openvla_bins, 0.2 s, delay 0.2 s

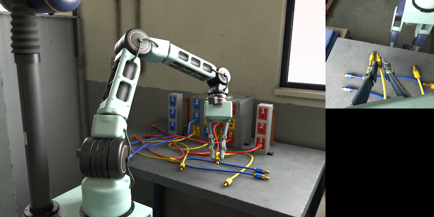R 186 155 1053, -7 95 -30, -99 -3 12, 17. Base. Camera 474, 0 -97 -23

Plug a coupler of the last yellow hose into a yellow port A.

132 117 135 126 99 122 0 128 128 128
